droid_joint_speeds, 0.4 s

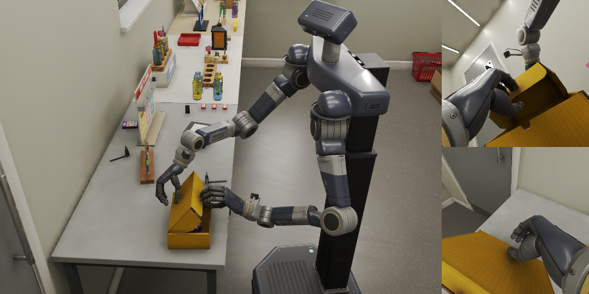R joints -12 50 -34 54 25 -57 49, 615 134 121, -10 48 -87, 99 3 -9, 19, tips 16 29 125, 21 63 125, 4 63 125, -12 64 121, -28 66 109. L joints 88 34 -139 84 -120 -63 145, 488 154 132, 96 -12 -24, -23 8 -97, 34, tips 15 -25 124, 21 -72 125, 4 -75 124, -13 -69 121, -28 -70 109. Torso joints 632. Base. Camera 545 1393 1172, -8 -83 -55, -100 10 -1

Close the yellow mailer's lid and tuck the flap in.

[0.05, -0.26, -0.12, 0.33, -0.46, 0.23, 0.20, 0.69, 0.000, 0.000, 0.000, 0.000, 0.000, 0.000, 0.000, 0.000, 0.000, 0.000, 0.000, 0.000, 0.000, 0.000, 0.000, 0.01, 0.27, -0.19, 0.49, 0.86, 0.30, -0.55, 0.67, 0.000, 0.000, 0.000, 0.000, 0.000, 0.000, 0.000, 0.016, 0.003, 0.000, -0.003, 0.000, 0.000, 0.000, 0.000, -0.006, 0.000, 0.000, 0.000]
